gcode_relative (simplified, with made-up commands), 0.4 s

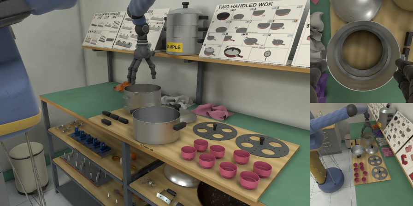R 832 156 200, 0 0 -100, -100 -1 0, 146, tips 0 -85 177, 15 83 178, -15 84 178. Camera -45 -806 473, 68 67 -31, 70 -71 0

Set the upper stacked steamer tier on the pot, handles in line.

G91 G1 X0.5 Y-1.0 Z-43.9 A0.0 B0.0 C0.0 S146.0
